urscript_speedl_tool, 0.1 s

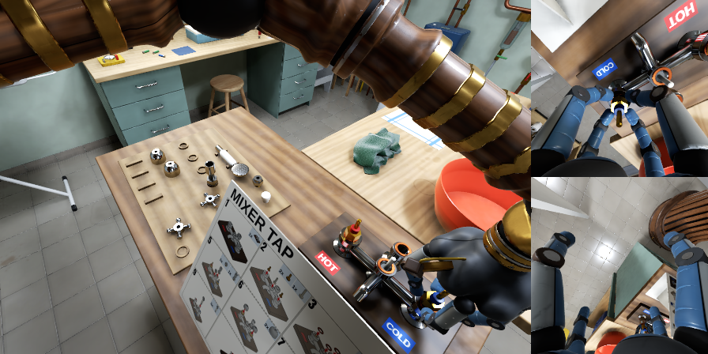R 298 246 -369, 0 100 0, -41 0 91, 195, tips 0 -110 179, 109 0 179, 0 109 179, -109 0 179. L 324 462 156, 1 100 0, -76 1 66, 36, tips 0 27 179, 28 0 179, 0 -28 179, -28 0 179. Base. Camera 569, 3 71 70, 100 -4 0

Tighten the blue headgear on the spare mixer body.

speedl(in_tool([0.000, 0.004, -0.001, 0.00, 0.00, 0.00]), a=5) # right
rq_move(0) # right
set_thumb([0.000, 0.000, 0.000]) # right
set_index([0.000, 0.000, 0.000]) # right
set_middle([0.000, 0.000, 0.000]) # right
set_ring([0.000, 0.000, 0.000]) # right
speedl(in_tool([-0.001, 0.004, 0.000, 0.00, 0.00, 0.29]), a=5) # left
rq_move(218) # left
set_thumb([0.000, 0.000, 0.000]) # left
set_index([-0.011, 0.000, 0.001]) # left
set_middle([0.000, 0.011, 0.001]) # left
set_ring([0.011, 0.000, 0.001]) # left
set_base([0.000, 0.000, 0.00])
